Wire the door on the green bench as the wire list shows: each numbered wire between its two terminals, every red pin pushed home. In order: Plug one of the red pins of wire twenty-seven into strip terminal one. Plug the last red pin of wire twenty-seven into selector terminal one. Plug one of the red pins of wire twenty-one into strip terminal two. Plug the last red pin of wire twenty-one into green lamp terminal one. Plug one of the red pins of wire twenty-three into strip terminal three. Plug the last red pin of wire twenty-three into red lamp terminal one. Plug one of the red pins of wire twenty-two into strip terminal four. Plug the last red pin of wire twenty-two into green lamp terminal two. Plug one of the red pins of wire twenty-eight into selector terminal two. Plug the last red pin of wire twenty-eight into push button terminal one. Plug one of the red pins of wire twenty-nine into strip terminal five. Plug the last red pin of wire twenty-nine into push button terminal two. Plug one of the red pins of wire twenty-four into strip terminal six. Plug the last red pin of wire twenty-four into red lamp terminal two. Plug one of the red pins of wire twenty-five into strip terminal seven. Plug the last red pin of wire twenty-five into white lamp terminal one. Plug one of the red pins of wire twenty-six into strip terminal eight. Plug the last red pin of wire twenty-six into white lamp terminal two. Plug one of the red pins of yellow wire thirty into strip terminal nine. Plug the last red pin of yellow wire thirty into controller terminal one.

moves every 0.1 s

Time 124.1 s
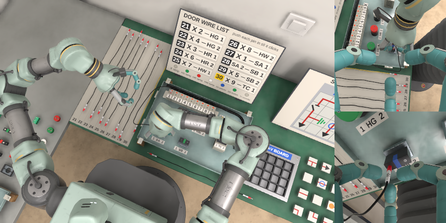C574 R489771303487599504511505401030t500475633i519511632m480511633e560699275 L469719321565571472511455412044t500530633i526485633m474485633e369706322

R502459498t500478513i519511513m481511513
R502464498t500485511i515508510m486508510
R502471498
R503477498i504502502
R503479497
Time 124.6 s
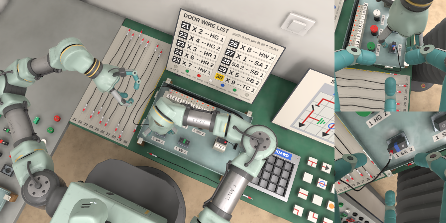C574 R490757302487599504511505401076t500454646i540523646m460523646e562689274 L469719321565571472511455412044t500530633i526485633m474485633e369706322

R503479497t500499500
R502479497
R502479498
R502480498
R503479498
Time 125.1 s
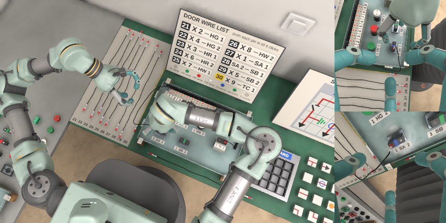C574 R491748302487599504511505401077t500453646i541524647m460523646e562683272 L469719321565571472511455412044t500530633i526485633m474485633e369706322

R503479498
R503479497
R502480498
R502480497
R503479498
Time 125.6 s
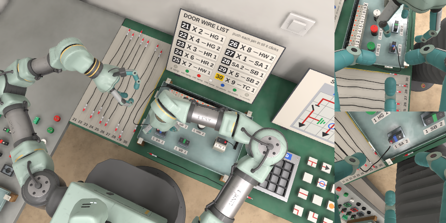C574 R492739302487599504511505401077t500453646i541524647m460523646e563677270 L469719321565571472511455412044t500530633i526485633m474485633e369706322

R503479497
R504480496t500504498i496498499m504498498
R507481494500499500500t500510493i490494490m510494489
R512484491500498500500t500512489i490494489m512493487
R523489484500496499500t500512489i490494489m510494490
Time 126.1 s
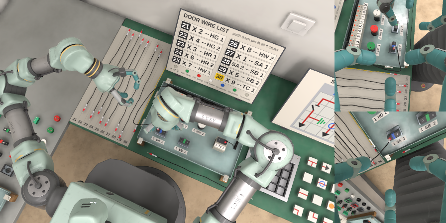C574 R494731300487599504512505401056t500463640i532518639m470517637e565672267 L469719321565571472511455412044t500530633i526485633m474485633e369706322

R533496476500495499500t500509493i490495494m509495496
R544502467500493498500i490495497m509495499
R551507462500492498500t500503499i492495499m511494499
R554509460500491497500t500503499m505497499
R554510460500491498500t500506500i495497500m505497500
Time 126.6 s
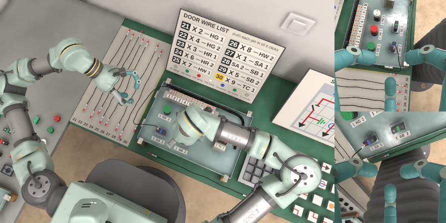C574 R513732287490599503522505403030t500473633i519511633m483510633e580672251 L469719321565571472511455412044t500530633i526485633m474485633e369706322

R553510460500491498500t500507500i495497500
R554510460499492498500m502499500
R554510460499492497500t500504500e531508438
R554510461500492497500t500501500e525507436
R553509461500491497500t500503498i494497497m505497497
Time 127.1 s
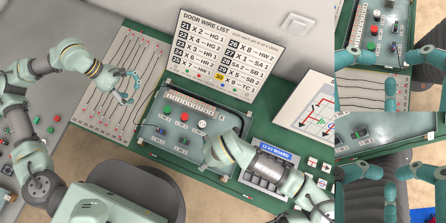C574 R537737270493600502535504406019t500481633i515508633m485509633e596676225 L469719321565571472511455412044t500530633i526485633m474485633e369706322

R553510460500491497500t500502500i500500499m500500499
R553511460499491497500i501501500m499500500
R553514461499491497500
R550520463499491497500m499501501
R547528466500491497500
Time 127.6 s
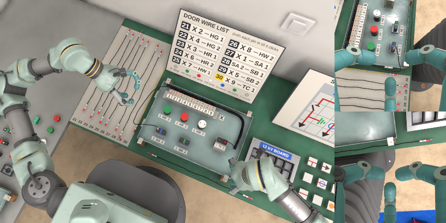C574 R561743253496600500547502412017t500483633i514508632m486508632e602685194 L469719321565571472511455412044t500530633i526485633m474485633e369706322

R542537469500492498500
R537545473500493498500
R531549477500494498500
R527550480500494497500
R521544484500495498500
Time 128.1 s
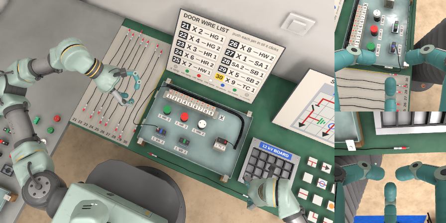C574 R577763241498600500557501418018t500483633i514509632m486509632e600697174 L469719321565571472511455412044t500530633i526485633m474485633e369706322

R516534487500496498500
R508519492
R503507496
hold
hold
hold
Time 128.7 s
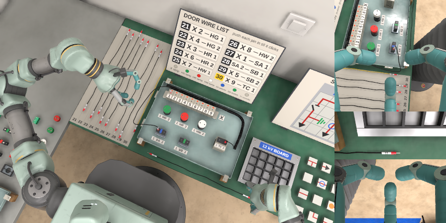C574 R582772238500600500559500420018t500483633i514509632m486509632e599700171 L469719321565571472511455412044t500530633i526485633m474485633e369706323

hold
R498498500
R498498501
hold
R499499500
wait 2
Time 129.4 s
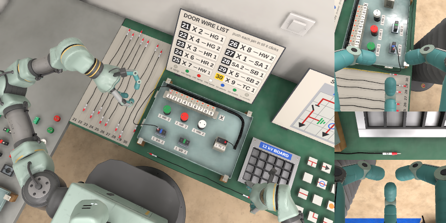C574 R582772238500600500559500420018t500483633i514509632m486509632e599700171 L469719321565571472511455412044t500530633i526485633m474485633e369706323

R498511496
R498524495
R498536494
R499540496
R499537497
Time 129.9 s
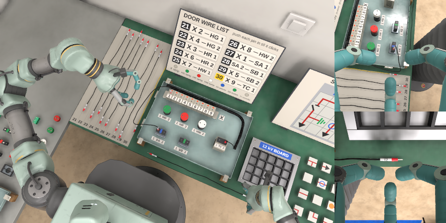C574 R581785237500600500559500420018t500483633i514509632m486509632e599701173 L469719321565571472511455412044t500530633i526485633m474485633e369706322

R498532499
R499524499
R499520499
R499517499
R499514499
